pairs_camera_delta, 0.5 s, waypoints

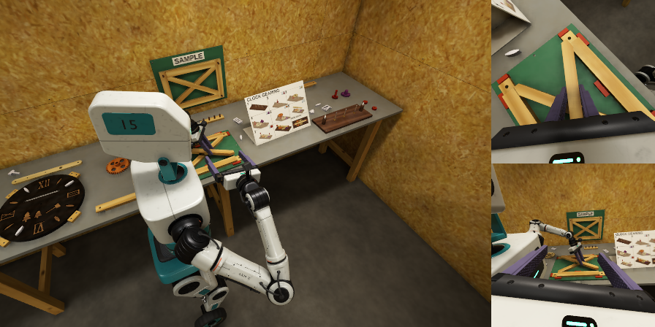R -80 -24 953, -46 -52 72, 89 -18 43, 128. L -204 -74 1459, 44 64 62, -10 73 -68, 29. Base. Camera 1063, -3 -68 -73

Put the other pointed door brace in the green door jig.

R: position x=-1 y=+0 z=-1 rotation rx=+0.0 ry=-0.4 rz=-0.4 | L: position x=+0 y=+6 z=+8 rotation rx=+0.1 ry=-0.2 rz=+0.0 grip=-29 | base forward=-1 left=+0 turn_left=+0.0
